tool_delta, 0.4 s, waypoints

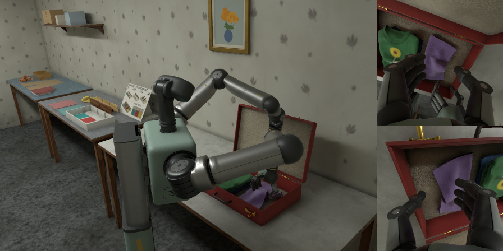R 304 834 1238, -14 97 22, -62 -25 74, 58, tips 0 -39 145, 23 38 147, 0 37 146, -23 37 147. L 373 726 1375, -3 99 13, 80 10 -59, 58, tips 0 39 145, 23 -38 146, 0 -37 147, -23 -37 147. Base. Camera 949, -2 36 93, 100 6 0

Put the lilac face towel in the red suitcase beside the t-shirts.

R506499508500500500501t500499500i500500500m500500500r500500500 L468567607516491529501t500500500i500500500m500500500r500500500 B500500500
